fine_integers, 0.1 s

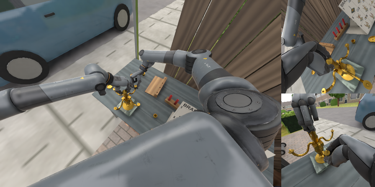R 502 -150 162, -66 25 -71, 36 93 0, 4, tips 17 36 123, 24 55 124, 6 59 125, -14 43 56. L 450 -53 240, 0 0 -100, -1 100 0, 21, tips 21 -29 123, 25 -68 125, 6 -64 124, -14 -43 56. Base. Head -23 59. Camera 113 -26 751, 47 -20 -86, -39 -92 0
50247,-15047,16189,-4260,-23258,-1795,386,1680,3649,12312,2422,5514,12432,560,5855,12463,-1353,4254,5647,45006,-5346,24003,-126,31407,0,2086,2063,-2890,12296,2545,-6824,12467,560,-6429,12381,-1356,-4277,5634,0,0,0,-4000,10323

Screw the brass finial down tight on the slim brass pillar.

50206,-15111,16196,-4266,-23258,-1779,0,1779,4830,11923,2426,5048,12227,560,5067,12150,-1338,4227,5625,44779,-5304,23981,-110,31423,73,740,2113,-3186,12198,2496,-6629,12417,560,-6334,12336,-1336,-4288,5636,-8,0,-3,-3998,10323
